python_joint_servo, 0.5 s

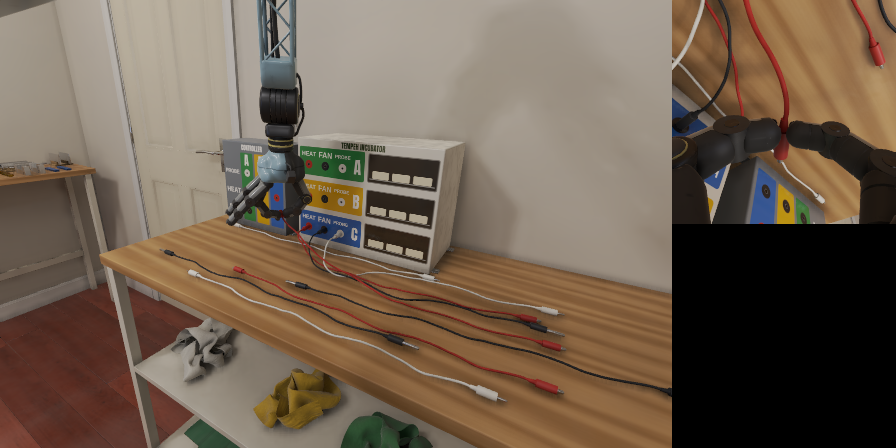R joints -13 64 7 103 -19 9 -107, 668 221 949, 8 9 -99, -78 62 -1, 3, tips 0 -15 157, 30 127 154, 0 12 159, -30 126 155. Torso joints 836. Camera 39 -326 1222, 81 49 -33, 53 -85 3
arm.servo_j([-0.224, 1.111, 0.123, 1.794, -0.323, 0.149, -1.876])
arm.gripper.move(0.003)
arm.move_thumb(0.000, -0.015, 0.157)
arm.move_index(0.030, 0.127, 0.154)
arm.move_middle(0.000, 0.012, 0.159)
arm.move_ring(-0.030, 0.126, 0.155)
torso.move(0.836)

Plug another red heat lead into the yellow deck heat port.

arm.servo_j([-0.375, 1.076, -0.023, 1.729, -0.022, 0.188, -1.447])
arm.gripper.move(0.000)
arm.move_thumb(0.000, 0.006, 0.144)
arm.move_index(0.030, 0.128, 0.155)
arm.move_middle(0.000, -0.020, 0.136)
